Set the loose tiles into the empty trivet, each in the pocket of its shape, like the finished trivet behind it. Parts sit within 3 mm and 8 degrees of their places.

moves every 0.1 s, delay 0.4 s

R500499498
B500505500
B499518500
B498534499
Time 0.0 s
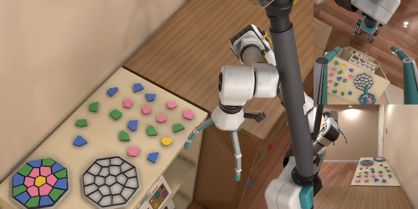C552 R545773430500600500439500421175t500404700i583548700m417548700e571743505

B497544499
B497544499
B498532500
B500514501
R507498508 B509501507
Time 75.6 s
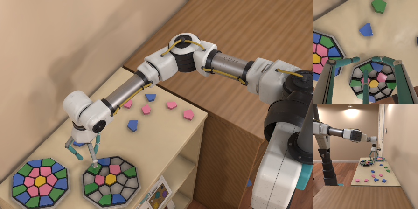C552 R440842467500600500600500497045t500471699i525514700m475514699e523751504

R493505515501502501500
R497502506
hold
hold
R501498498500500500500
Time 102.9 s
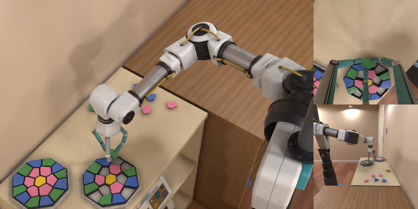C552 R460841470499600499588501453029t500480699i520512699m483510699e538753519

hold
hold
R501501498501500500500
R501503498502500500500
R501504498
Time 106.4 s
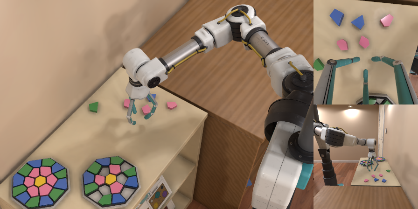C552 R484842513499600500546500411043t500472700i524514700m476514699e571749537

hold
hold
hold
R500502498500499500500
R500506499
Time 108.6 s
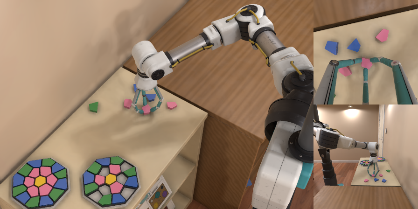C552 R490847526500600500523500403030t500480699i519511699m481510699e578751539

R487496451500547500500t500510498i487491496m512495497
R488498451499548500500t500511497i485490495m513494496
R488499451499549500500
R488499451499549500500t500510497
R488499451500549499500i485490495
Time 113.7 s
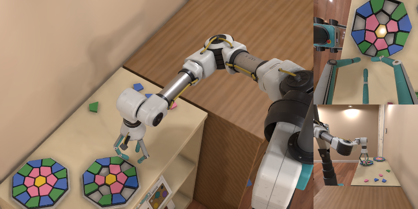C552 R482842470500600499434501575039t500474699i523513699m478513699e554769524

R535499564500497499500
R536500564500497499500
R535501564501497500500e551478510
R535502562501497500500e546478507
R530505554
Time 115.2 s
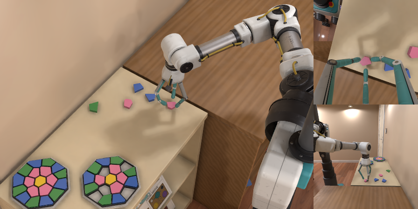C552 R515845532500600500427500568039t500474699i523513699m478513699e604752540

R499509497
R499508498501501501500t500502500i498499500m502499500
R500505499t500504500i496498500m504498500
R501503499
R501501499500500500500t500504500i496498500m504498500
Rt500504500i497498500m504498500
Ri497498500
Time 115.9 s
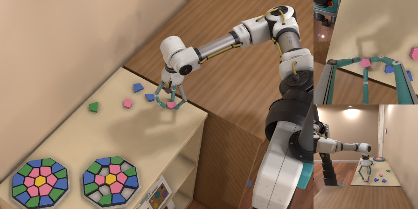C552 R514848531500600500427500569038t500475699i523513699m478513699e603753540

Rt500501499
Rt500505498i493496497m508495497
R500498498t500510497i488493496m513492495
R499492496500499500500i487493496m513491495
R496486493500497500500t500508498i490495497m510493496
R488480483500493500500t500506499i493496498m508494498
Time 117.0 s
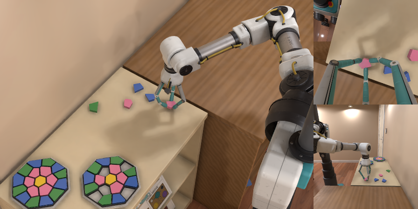C552 R513846529500600500425500567026t500480699i516509699m483510699e602753540

R453498439500474500500
R453498439500474500500
R453498439500474500500
R453499439500474501500e440507475
R453499439501474501500
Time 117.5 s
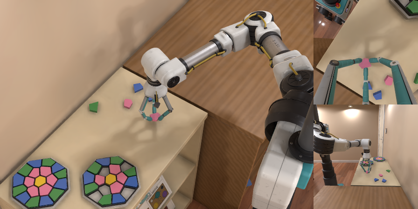C552 R497841508500600501409499540026t500480699i516509699m483510699e583758538

R453498440501475501500
R454499440500475501500
R455500442500476501500
R460501448500478501500
R467501457501482501500
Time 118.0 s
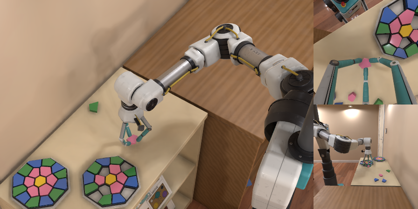C552 R476841482499600501400499502026t500480699i516509699m483510699e556763528

R478500471500488500500
R488500483500493500500
hold
R500500497500499501500
R501499499
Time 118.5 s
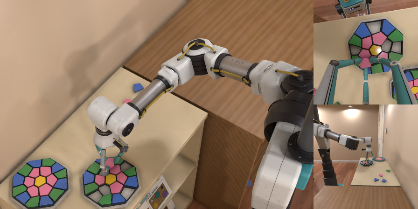C552 R458842459499600501405499468026t500480699i516509699m483510699e534764511

hold
hold
R500501499
R500502499500501500500
R500504499i494495498m508493497
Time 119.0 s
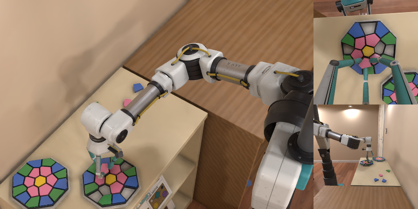C552 R455842454499600501407499462026t500480699i516509699m483510699e530764507

R500503499t500505498i495496498m506495498
R500502499500501500500t500502499i498499499m502498499
Rt500499500i500501500m500501500e498497500
Ri501501500m499501500
Rt500498500i502501500m498501500
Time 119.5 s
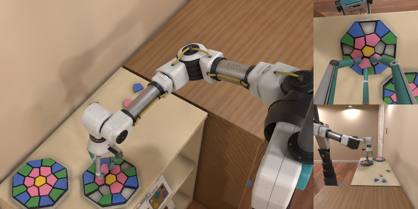C552 R455843455499600500407499463026t500480699i516509699m483510699e530765507

Rt500498500
hold
Ri502501500m499501500
hold
Rm499500500
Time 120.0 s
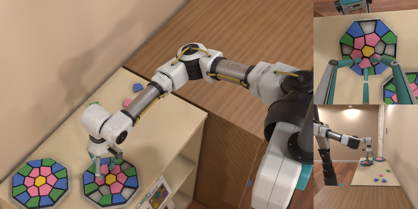C552 R454844455499600500407499464031t500478699i518510699m481511699e530764507

Rm499500500
Rt500499500
Rt500496500i503502500m497502500
R500497502500498500500t500494500i505503500m495503500
R499495507501496500500
R497493521501489501500
R494493535502482501500
R491494553502473501500
R488495565503467502500
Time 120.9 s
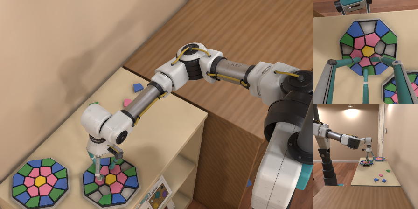C552 R455844455499600500407499463041t500473699i523513699m477514699e530764507

R487497573503463502500
R487498576504461502500
R486498577504461501500e511485514
R486499576505461501500e507486510
R486500576505461501500e505488507
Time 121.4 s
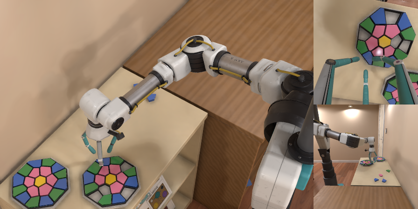C552 R451842471497600502421499438046t500471699i525515699m474515699e534760513

R487501573506462502500
R489504566506466501500
R491505555505472501500
R494505536504480501500
R497504521503488501500
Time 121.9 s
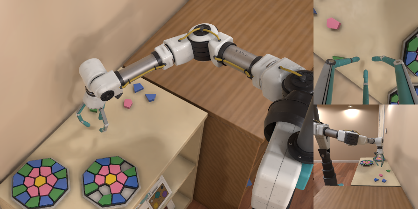C552 R444842505493600505468502405046t500471699i525515699m474515699e538754519

hold
R500500502501498500500
hold
hold
hold
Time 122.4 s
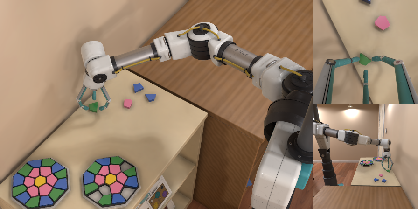C552 R440844527490599507506508400046t500471699i525515699m474515699e538753519

R498503500497501496500
R496507502494501493500
R495509501494501492500
R497508499496501495500t500502500i498499500m502499500
R500505498t500507500i497498500m504498500
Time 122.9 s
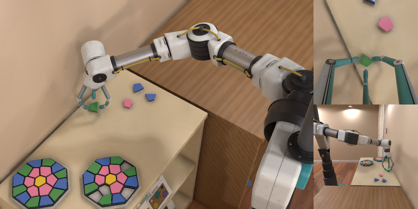C552 R440845528490599507508508401046t500471699i525515699m474515699e538754519

R502503499500500499500t500504500i497498500
Rt500504500i497498500m504498500
Rt500504500i497498500m504497500
Ri497498500m504497500
Rt500499500i499500500m501499500
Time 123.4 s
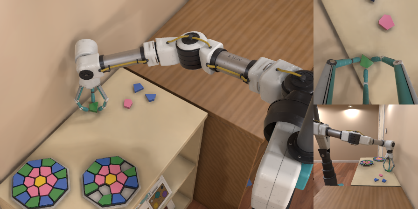C552 R439849528498600501507501400039t500475699i523513699m477514699e529755510

Rt500503499i494497498m506497498
R501497498t500508498i489494497m511494496
R502492496500501500500t500511497i486492496m514492495
R504485492t500509497
R508480479500504500500
R514479465500506500500e518490520
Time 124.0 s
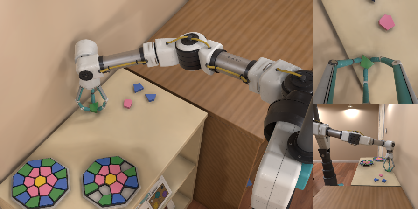C552 R439849528499600501507501400033t500477699i521512699m480511699e529755510

R520483448500509500500i487493496m514494496e521492521
R525488437500510500500e521496519
R527494429499511499500e515502512
R528497427499512499500e512505508
R528499426499513499500e506507503
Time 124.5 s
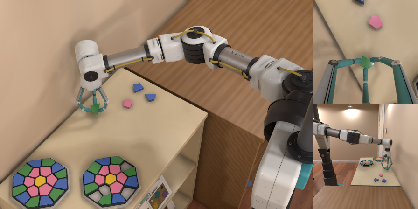C552 R441843521498600501502501400031t500479698i520511699m481510699e533753515

R528499426499513499500e503508500
R528499426499513499500e498509496
R527499426499512500500e495510493
R528500426500512500500e491511489
R528500426500512500500e488512486
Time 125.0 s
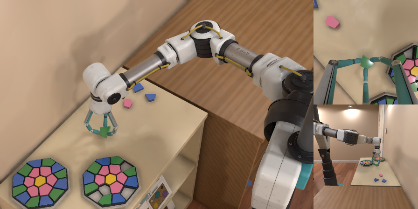C552 R453841491499600502485501401031t500479698i520511699m481511699e540753521

R527499427500513499500
R526500429499512499500
R524501437499511499500
R520502448499509500500
R514501464500506500500
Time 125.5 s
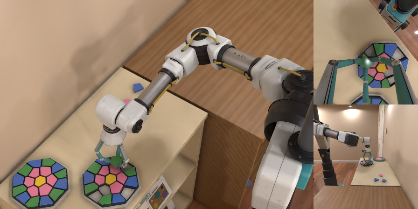C552 R466841460499600502467501406031t500479698i520511699m481511699e537757517

R508501479500503500500
R504500490t500507498i486493495m514495496
hold
hold
Rt500506499i488495497m512496497
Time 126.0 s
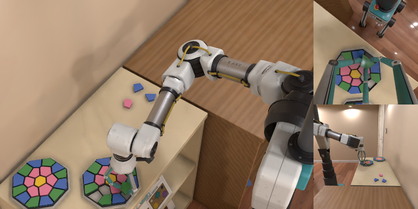C552 R475842437499600502454501411031t500479698i520511699m481511699e531763509

Rt500504499i490496497m510497497
hold
R500501499500501500500t500504499
R500502499i489496497
R500503499
R500503499t500503499i492497498m507498498
Rt500501500i497499500m503499500
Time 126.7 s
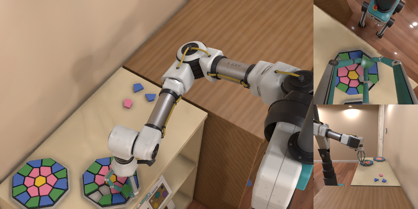C552 R475842436499600501454501411032t500479698i521512699m481511699e530763508

Rt500499500i501500500m499500500
Rt500499500i501500500m499501500
Rt500498500i502501500m499501500
Rt500498500m499501500
Rt500498500m498501500
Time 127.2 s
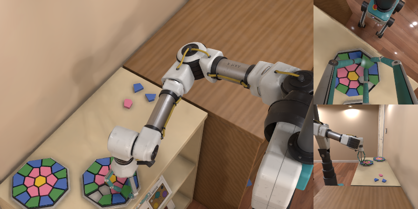C552 R475844436500600501453501412033t500479699i521512699m480512699e531764508

Rt500497501
Rm498501500
Rt500498501
Rt500499500
Rt500499500
hold
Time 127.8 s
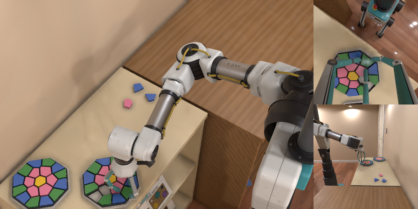C552 R475844436500600501453501412039t500475699i523513699m478513699e531764508

hold
R501498501t500501500
R502496506501499500500
R504493518501497500500
R507492531500495500500
R510494548500492500500
R513496560500490499500e538484538
R515498568500488499500e543484538
R515498571500488499500e546483537
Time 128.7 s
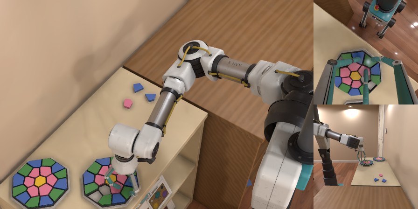C552 R476843439499600502455501411041t500474699i523513699m477514699e532763509

R516499572500487500500e548485533
R515498572500488500500e547484529
R515498572500488500500
R515498572500488500500
R515499572501487500500
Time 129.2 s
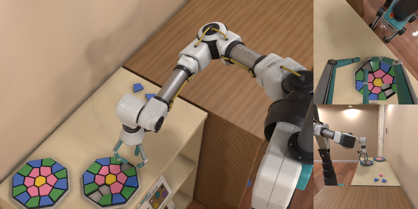C552 R481842467500600501469501405041t500474699i523513699m477514699e547758524

R515499572501487500500
R515499572501488500500
R515499571500488500500e532488510
R515500570500488500500e529488508
R515502569500488500500
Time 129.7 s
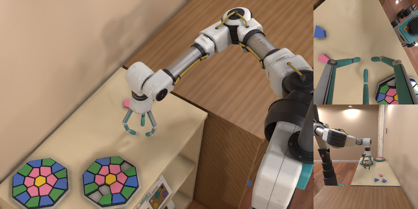C552 R487842498500600500488500401041t500474699i523513699m477514699e567751536

R513505560501489500500
R511506549501491500500
R507506532501494500500
R504504518
R502502506
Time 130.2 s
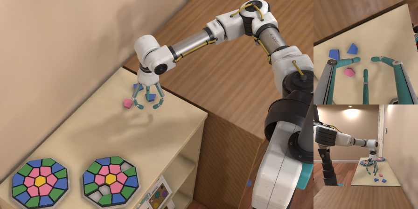C552 R493843529500600500506500400041t500474699i523513699m477514699e581747540

R501500501
hold
hold
R500503499500499500500
R500507499
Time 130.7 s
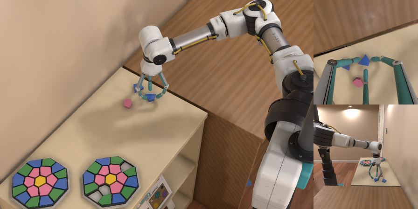C552 R495845541500600500513500401041t500474699i523513699m477514699e584747540

R500510499
R500508499t500503500i498499500m502498500
R500505499t500505500i496498500m504497500
R500502498t500505500i496498500
Rt500505500i496498500m504498500
Rt500504500i496498500m504498500
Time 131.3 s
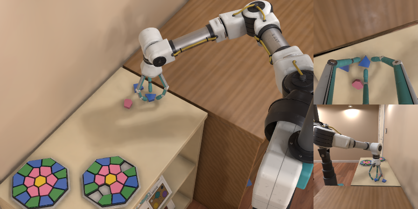C552 R495848541500600500513500401041t500474699i523513699m477514699e584748540

Rt500501500i499500500m501500500
Rt500504498i495497498m505497498
R501499499t500508497i489494496m511494496
R501498499t500511496i486492495m514492495
R500492497500501500500t500510497
R499486494500504500500
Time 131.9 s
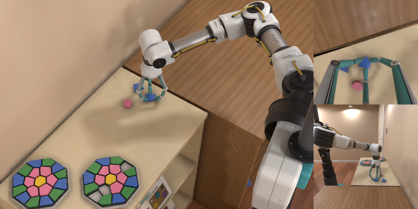C552 R495849541500600500513500401029t500480700i518511700m481511700e583749540

R497481486500512500500
R494480477500520500500
R491483466500531500500e491497499
R488488458500538500500e486500498
R487493452500544500500e484502497
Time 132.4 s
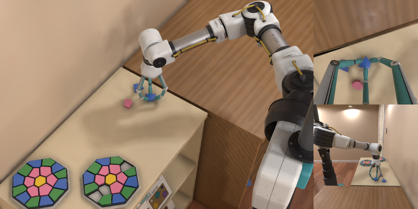C552 R495847541500600500512500401026t500482698i517510699m482510699e583748540

R487497449499546499500
R486498448499547500500
R486499448499547500500
R486499449500547500500
R486499449499548500500
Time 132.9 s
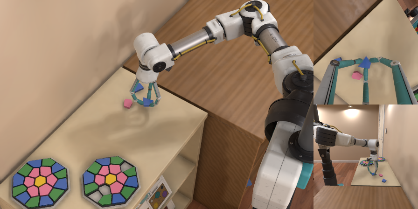C552 R491842527500600500468500405026t500482698i517510699m482510699e580747540

R486499449499548500500
R486499449499548500500e473512488
R487499448500547500500e472511487
R486499449500547500500
R486499448500547500500
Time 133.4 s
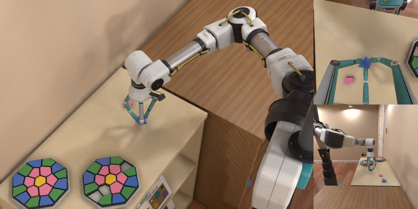C552 R485842505500600500414500448026t500482698i517510699m482510699e570752536

R486499449499548500500
R487499449499547500500
R488500452500545500500
R489500457500540500500e476513480
R491501465500533500500t500508498i486493495m513492495
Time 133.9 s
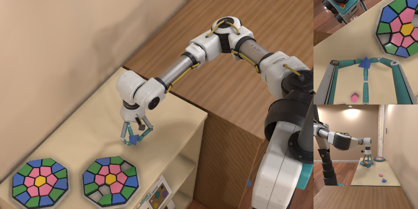C552 R479842483500600500401500517026t500482698i517510699m482510699e557758530

R493501477500522500500
R497501487500512500500
R499500494500505500500
hold
hold
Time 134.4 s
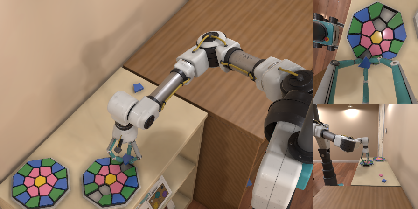C552 R474842464500600499430500572026t500482698i517510699m482510699e546765521

hold
R501501499500501501500
R501502499
R501503499500501501500
R500503499t500506499i490495497m510494497
Rt500502499i497498499m503498499
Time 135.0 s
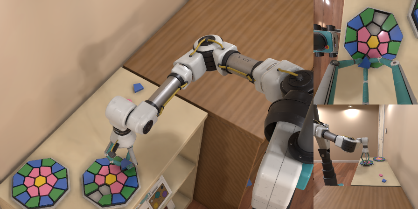C552 R473843460500600499439501579026t500482699i517510699m482510699e544766519

Rt500499500i501500500m499500500
Ri501501500m499501500
Rt500498500i501501500m499501500
Ri501501500m499501500
Ri501501500
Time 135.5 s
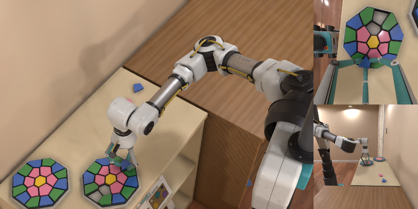C552 R473844460499600499440500580027t500481699i517510699m482510699e545767519

Rt500498500
Rt500498500i501501500
Rt500498500i501500500m499501500
hold
Rt500499500
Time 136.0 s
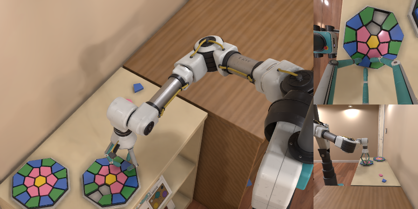C552 R473844460499600499440500580033t500478699i520512699m480511699e545767519

Ri501500500
hold
Rt500496500i503502500m497502500
R500497501
R501495507
R501493520500498500500
R501492536500497500500
R500494553500495500500
R501495566500495500500
R501498573500494500500e529484522
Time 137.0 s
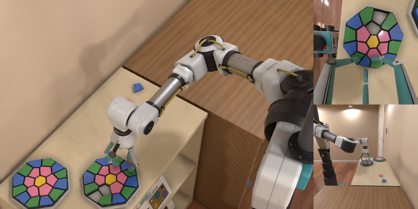C552 R473844461499600499440500580043t500472699i524514699m476514699e545767519

R501498577501494500500
R501498577501493500500
R501498577501493499500
R501500576501493500500
R501502574501494500500e511491507
